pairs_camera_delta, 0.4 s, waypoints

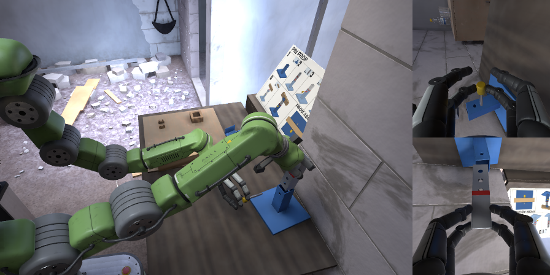R 269 70 735, 62 31 72, -39 -68 62, 27, tips 19 -21 146, 18 22 146, -18 22 146, -18 -22 147. L 116 211 841, 56 78 -28, -20 46 87, 32, tips 18 24 147, 18 -24 147, -18 -14 144, -18 15 145. Base. Camera 825, 1 -74 -67

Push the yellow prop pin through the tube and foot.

R: position x=+5 y=-2 z=+17 rotation rx=+0.5 ry=-0.5 rz=-1.0 grip=-15 thumb thumb_x=+0 thumb_y=+26 thumb_z=-12 index index_x=+0 index_y=-35 index_z=-17 middle middle_x=+1 middle_y=-34 middle_z=-17 ring ring_x=+1 ring_y=+32 ring_z=-14 | L: position x=+31 y=+8 z=-10 rotation rx=-1.1 ry=+3.1 rz=-1.3 grip=+1 thumb thumb_x=+0 thumb_y=-1 thumb_z=+0 index index_x=+0 index_y=+1 index_z=+0 middle middle_x=+0 middle_y=+12 middle_z=-5 ring ring_x=+0 ring_y=-12 ring_z=-5 | base forward=+0 left=+0 turn_left=+0.0
